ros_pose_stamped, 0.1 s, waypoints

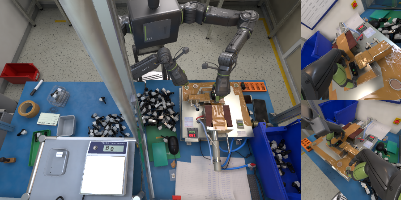R 414 95 179, -22 51 -83, 98 10 -19, 6, tips 15 32 125, 15 62 126, 7 43 74, -10 40 66, -21 39 59. L 531 227 137, -2 1 -100, -97 24 3, 40, tips 15 -9 116, 15 -85 118, 6 -43 74, -10 -40 66, -22 -39 59. Base. Camera 863 -198 1014, -41 7 -91, 23 97 -3
right_pose: {position: {x: 0.4139, y: 0.0951, z: 0.1785}, orientation: {x: -0.661, y: -0.692, z: -0.115, w: 0.266}}
right_gripper: {position: 0.0059}
right_thumb: {thumb_x: 0.0152, thumb_y: 0.0316, thumb_z: 0.1245}
right_index: {index_x: 0.0153, index_y: 0.0619, index_z: 0.1256}
right_middle: {middle_x: 0.0067, middle_y: 0.0432, middle_z: 0.0738}
right_ring: {ring_x: -0.0100, ring_y: 0.0401, ring_z: 0.0658}
right_little: {little_x: -0.0212, little_y: 0.0395, little_z: 0.0590}
left_pose: {position: {x: 0.5312, y: 0.2270, z: 0.1373}, orientation: {x: 0.616, y: -0.788, z: -0.011, w: 0.007}}
left_gripper: {position: 0.0401}
left_thumb: {thumb_x: 0.0149, thumb_y: -0.0089, thumb_z: 0.1163}
left_index: {index_x: 0.0147, index_y: -0.0848, index_z: 0.1176}
left_middle: {middle_x: 0.0063, middle_y: -0.0433, middle_z: 0.0740}
left_ring: {ring_x: -0.0100, ring_y: -0.0404, ring_z: 0.0661}
left_little: {little_x: -0.0215, little_y: -0.0388, little_z: 0.0593}
base: {forward: 0.0000, left: 0.0000, turn_left: 0.000}

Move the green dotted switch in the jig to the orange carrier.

right_pose: {position: {x: 0.4132, y: 0.0948, z: 0.1786}, orientation: {x: -0.660, y: -0.693, z: -0.116, w: 0.266}}
right_gripper: {position: 0.0064}
right_thumb: {thumb_x: 0.0152, thumb_y: 0.0318, thumb_z: 0.1245}
right_index: {index_x: 0.0148, index_y: 0.0622, index_z: 0.1253}
right_middle: {middle_x: 0.0066, middle_y: 0.0432, middle_z: 0.0729}
right_ring: {ring_x: -0.0101, ring_y: 0.0404, ring_z: 0.0648}
right_little: {little_x: -0.0213, little_y: 0.0395, little_z: 0.0586}
left_pose: {position: {x: 0.5293, y: 0.2273, z: 0.1284}, orientation: {x: 0.616, y: -0.788, z: -0.010, w: 0.006}}
left_gripper: {position: 0.0406}
left_thumb: {thumb_x: 0.0147, thumb_y: -0.0082, thumb_z: 0.1169}
left_index: {index_x: 0.0152, index_y: -0.0837, index_z: 0.1178}
left_middle: {middle_x: 0.0063, middle_y: -0.0433, middle_z: 0.0742}
left_ring: {ring_x: -0.0101, ring_y: -0.0405, ring_z: 0.0656}
left_little: {little_x: -0.0207, little_y: -0.0389, little_z: 0.0587}
base: {forward: 0.0001, left: 0.0009, turn_left: 0.000}
